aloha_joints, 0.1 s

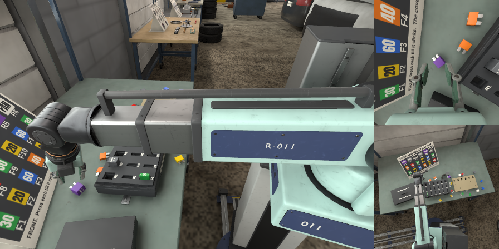R joints 79 86 74 72 -8 -69 60, 152 -665 79, -6 -32 -95, -69 70 -19, 39. Torso joints 709. Base. Camera 379 -245 537, -75 -23 -62, -30 96 0
[1.376, 1.498, 0.074, 0.072, -0.134, -1.198, 1.040, 0.40, 0.709, 0.000, 0.000, 0.000]

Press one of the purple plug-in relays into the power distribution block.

[1.357, 1.460, 0.054, 0.052, -0.208, -0.997, 0.616, 0.40, 0.709, 0.000, 0.000, 0.000]
